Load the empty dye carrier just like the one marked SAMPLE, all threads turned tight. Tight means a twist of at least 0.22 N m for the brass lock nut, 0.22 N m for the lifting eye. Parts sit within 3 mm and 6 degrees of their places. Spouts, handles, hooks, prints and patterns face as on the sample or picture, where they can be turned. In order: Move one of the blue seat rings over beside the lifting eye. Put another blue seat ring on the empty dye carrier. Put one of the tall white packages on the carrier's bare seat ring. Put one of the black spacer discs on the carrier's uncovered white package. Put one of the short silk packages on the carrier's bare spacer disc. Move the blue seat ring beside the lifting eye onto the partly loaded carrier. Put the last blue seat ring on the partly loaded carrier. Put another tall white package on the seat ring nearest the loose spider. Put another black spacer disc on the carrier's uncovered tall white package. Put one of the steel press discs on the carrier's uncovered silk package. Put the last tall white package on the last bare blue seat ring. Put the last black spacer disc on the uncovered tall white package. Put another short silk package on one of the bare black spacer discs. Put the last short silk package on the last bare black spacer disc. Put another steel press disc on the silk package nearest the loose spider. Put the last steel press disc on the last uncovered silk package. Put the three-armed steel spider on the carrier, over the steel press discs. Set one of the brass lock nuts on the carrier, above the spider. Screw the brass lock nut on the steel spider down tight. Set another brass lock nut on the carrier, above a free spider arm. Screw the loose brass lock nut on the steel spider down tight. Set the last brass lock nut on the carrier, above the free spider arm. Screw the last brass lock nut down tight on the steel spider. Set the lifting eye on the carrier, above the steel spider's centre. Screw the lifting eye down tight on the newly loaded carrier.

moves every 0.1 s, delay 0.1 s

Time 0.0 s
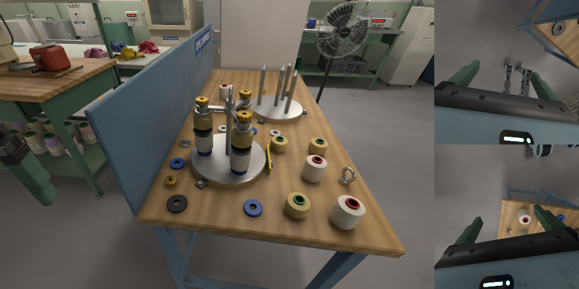C539 R599556288500600500403500478110e644518228 L432551285500600500597499524110e374513236 E487538

hold
R500498500 L500497500e499504503
R500492500e502500503 L500491500e498510509
R500484500e504498506 L500484500e499511512
R500478500501500500500e504495507 L500478500501500500500e501507513
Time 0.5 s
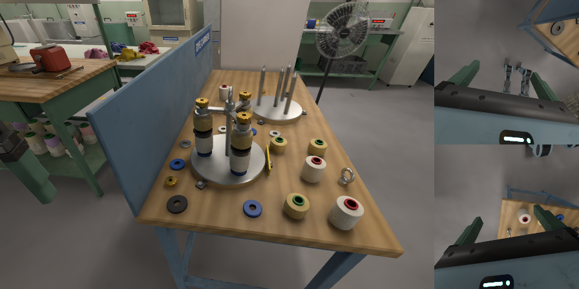C539 R599555289500600500403500478110e645521230 L432550285501600501597499524110e374518240 E487538

R500475500e503490506 L500475500e502501511
R500478499e502489506 L500478499e503496508
R500480499e502488505 L500480499e503493506
R500480500e502487504 L500480500e503491505
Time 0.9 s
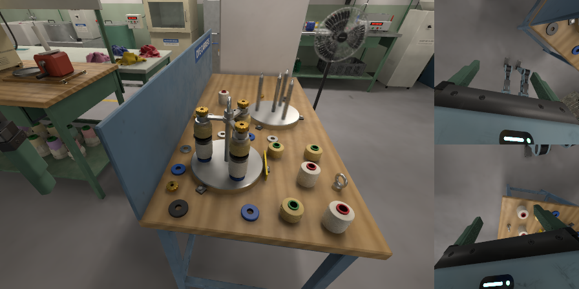C539 R598553290500600501403500478110e645525234 L431548287501600502597499524110e374526245 E487538

R500482501e502487504 L500482501e503491504
R500483500e502487503 L500482500e503491503
R500482500e502487503 L500482500e504489502
R500483500e502487503 L500484500e503488500
